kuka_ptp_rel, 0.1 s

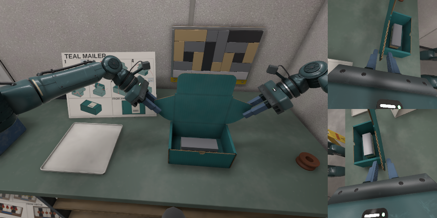R joints 82 52 -86 65 131 -77 -81, 555 -263 1026, 1 70 -71, 100 -3 -2, 25. L joints 83 31 -87 69 125 -63 -63, 564 51 1025, -3 -71 -70, -100 3 2, 26. Torso joints 444. Base. Camera 115 4 1383, 77 4 -63, 5 -100 0

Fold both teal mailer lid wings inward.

R: PTP_REL {A1 0.76, A2 -0.07, A3 -1.02, A4 0.14, A5 0.59, A6 0.32, A7 0.05}
R: GRIP(0.0)
L: PTP_REL {A1 0.17, A2 0.06, A3 -0.04, A4 0.32, A5 -0.03, A6 0.08, A7 0.30}
L: GRIP(0.4)
SET_torso({t1 -2.1})
